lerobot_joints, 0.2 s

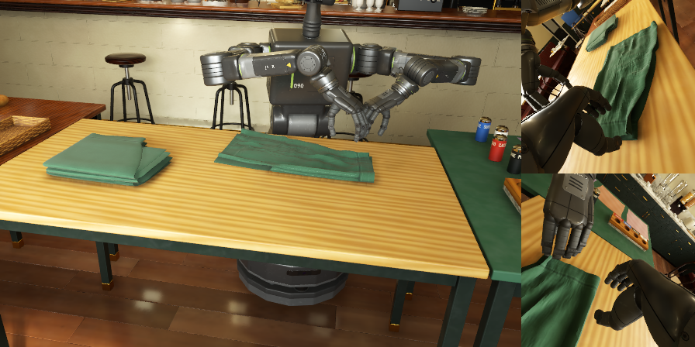R joints 106 23 -81 82 98 -65 -9, 569 17 915, -1 0 -100, 37 93 -1, 50, tips 15 14 124, 21 79 125, 4 79 125, -12 80 122, -27 82 109. L joints 101 58 -82 113 113 -59 -31, 452 131 879, 2 -10 -100, -14 99 -10, 50, tips 15 -14 124, 21 -79 125, 4 -80 125, -12 -80 122, -28 -82 109. Torso joints 158. Base. Camera 1734 -326 1339, -90 9 -42, 8 100 2
{"right_j1.pos": 106.1, "right_j2.pos": 22.8, "right_j3.pos": -81.2, "right_j4.pos": 82.0, "right_j5.pos": 98.2, "right_j6.pos": -64.7, "right_j7.pos": -8.8, "right_grip.pos": 53, "right_thumb_x.pos": 15.3, "right_thumb_y.pos": 13.9, "right_thumb_z.pos": 123.9, "right_index_x.pos": 20.8, "right_index_y.pos": 79.4, "right_index_z.pos": 125.3, "right_middle_x.pos": 4.0, "right_middle_y.pos": 79.4, "right_middle_z.pos": 125.5, "right_ring_x.pos": -12.4, "right_ring_y.pos": 80.3, "right_ring_z.pos": 121.8, "right_little_x.pos": -27.2, "right_little_y.pos": 81.5, "right_little_z.pos": 108.9, "left_j1.pos": 101.0, "left_j2.pos": 57.7, "left_j3.pos": -82.2, "left_j4.pos": 113.0, "left_j5.pos": 113.0, "left_j6.pos": -59.1, "left_j7.pos": -31.4, "left_grip.pos": 52, "left_thumb_x.pos": 15.2, "left_thumb_y.pos": -14.4, "left_thumb_z.pos": 124.5, "left_index_x.pos": 20.6, "left_index_y.pos": -79.4, "left_index_z.pos": 125.5, "left_middle_x.pos": 4.3, "left_middle_y.pos": -79.8, "left_middle_z.pos": 125.3, "left_ring_x.pos": -12.5, "left_ring_y.pos": -80.1, "left_ring_z.pos": 121.8, "left_little_x.pos": -27.8, "left_little_y.pos": -81.8, "left_little_z.pos": 109.2, "t1.pos": 158.4, "forward.pos": 0.0, "left.pos": 0.0, "turn_left.pos": 0.0}

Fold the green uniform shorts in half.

{"right_j1.pos": 104.1, "right_j2.pos": 17.6, "right_j3.pos": -81.9, "right_j4.pos": 77.0, "right_j5.pos": 97.4, "right_j6.pos": -63.1, "right_j7.pos": -12.2, "right_grip.pos": 52, "right_thumb_x.pos": 15.5, "right_thumb_y.pos": 13.8, "right_thumb_z.pos": 123.9, "right_index_x.pos": 20.8, "right_index_y.pos": 78.9, "right_index_z.pos": 125.9, "right_middle_x.pos": 4.1, "right_middle_y.pos": 79.3, "right_middle_z.pos": 125.9, "right_ring_x.pos": -12.4, "right_ring_y.pos": 80.1, "right_ring_z.pos": 121.8, "right_little_x.pos": -27.2, "right_little_y.pos": 81.5, "right_little_z.pos": 108.9, "left_j1.pos": 100.7, "left_j2.pos": 54.9, "left_j3.pos": -83.1, "left_j4.pos": 108.1, "left_j5.pos": 117.2, "left_j6.pos": -62.7, "left_j7.pos": -41.7, "left_grip.pos": 53, "left_thumb_x.pos": 15.3, "left_thumb_y.pos": -13.6, "left_thumb_z.pos": 124.5, "left_index_x.pos": 20.6, "left_index_y.pos": -79.3, "left_index_z.pos": 125.5, "left_middle_x.pos": 4.3, "left_middle_y.pos": -79.9, "left_middle_z.pos": 125.4, "left_ring_x.pos": -12.5, "left_ring_y.pos": -80.6, "left_ring_z.pos": 121.8, "left_little_x.pos": -27.4, "left_little_y.pos": -81.5, "left_little_z.pos": 109.1, "t1.pos": 158.2, "forward.pos": 0.1, "left.pos": 0.0, "turn_left.pos": 0.0}
